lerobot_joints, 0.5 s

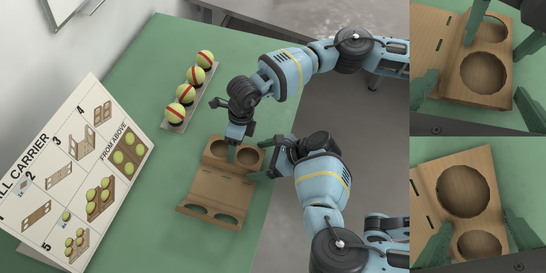R joints 121 9 -101 52 -77 76 47, 655 -59 34, 1 15 -99, -10 -98 -15, 70. L joints 113 10 -101 98 -150 79 96, 586 -37 29, 75 -8 -66, -9 -100 1, 105. Torso joints 351. Base. Camera 581 549 904, 16 -58 -80, -97 -26 -1
{"right_j1.pos": 121.4, "right_j2.pos": 8.6, "right_j3.pos": -100.7, "right_j4.pos": 51.6, "right_j5.pos": -77.2, "right_j6.pos": 75.7, "right_j7.pos": 47.1, "right_grip.pos": 64, "left_j1.pos": 112.7, "left_j2.pos": 9.8, "left_j3.pos": -100.8, "left_j4.pos": 98.3, "left_j5.pos": -149.7, "left_j6.pos": 78.7, "left_j7.pos": 95.6, "left_grip.pos": 95, "t1.pos": 351.3, "forward.pos": 0.0, "left.pos": 0.0, "turn_left.pos": 0.0}

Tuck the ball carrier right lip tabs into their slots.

{"right_j1.pos": 121.3, "right_j2.pos": 8.4, "right_j3.pos": -100.8, "right_j4.pos": 51.2, "right_j5.pos": -77.1, "right_j6.pos": 75.8, "right_j7.pos": 46.9, "right_grip.pos": 64, "left_j1.pos": 111.1, "left_j2.pos": 9.6, "left_j3.pos": -101.6, "left_j4.pos": 97.3, "left_j5.pos": -151.4, "left_j6.pos": 77.7, "left_j7.pos": 96.3, "left_grip.pos": 95, "t1.pos": 351.2, "forward.pos": 0.2, "left.pos": -0.1, "turn_left.pos": 0.0}
